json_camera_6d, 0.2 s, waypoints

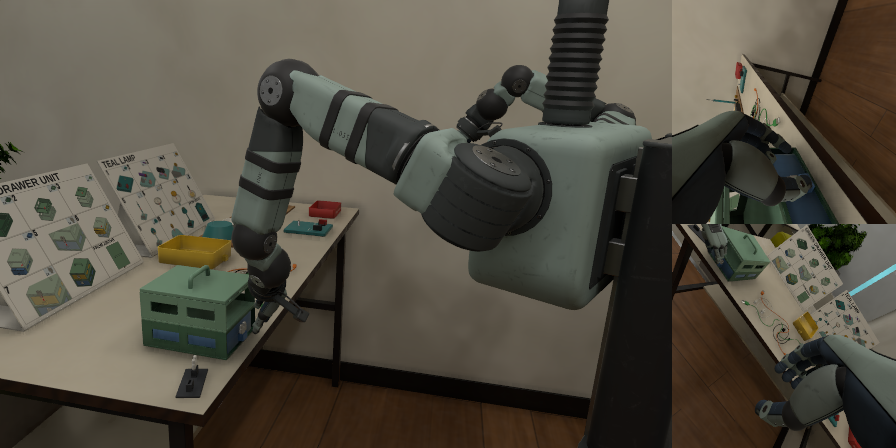R 246 -103 1239, -5 96 27, -100 -7 7, 34, tips 12 16 104, 17 63 105, 3 62 105, -11 63 102. L -142 189 1019, -41 82 40, -28 31 -91, 19, tips 12 -17 104, 13 -61 105, 5 -37 63, -9 -34 55. Base. Camera 1323, 4 -96 -27
{"right": {"position": [0.246, -0.103, 1.239], "rotation": [-0.088, 0.268, -0.959, -0.995, -0.067, 0.073], "gripper": 0.034, "thumb": [0.012, 0.016, 0.104], "index": [0.017, 0.063, 0.105], "middle": [0.003, 0.062, 0.105], "ring": [-0.011, 0.063, 0.102]}, "left": {"position": [-0.142, 0.189, 1.019], "rotation": [0.871, 0.481, -0.101, -0.276, 0.308, -0.911], "gripper": 0.019, "thumb": [0.012, -0.017, 0.104], "index": [0.013, -0.061, 0.105], "middle": [0.005, -0.037, 0.063], "ring": [-0.009, -0.034, 0.055]}, "base": [0.000, 0.000, 0.000]}

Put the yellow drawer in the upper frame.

{"right": {"position": [0.215, -0.089, 1.300], "rotation": [-0.207, 0.265, -0.942, -0.976, -0.121, 0.181], "gripper": 0.036, "thumb": [0.013, 0.015, 0.104], "index": [0.017, 0.064, 0.105], "middle": [0.003, 0.064, 0.105], "ring": [-0.011, 0.064, 0.102]}, "left": {"position": [-0.140, 0.151, 0.965], "rotation": [0.907, 0.401, -0.129, -0.261, 0.296, -0.919], "gripper": 0.020, "thumb": [0.012, -0.017, 0.104], "index": [0.012, -0.061, 0.105], "middle": [0.005, -0.037, 0.063], "ring": [-0.009, -0.034, 0.055]}, "base": [0.000, 0.000, 0.000]}
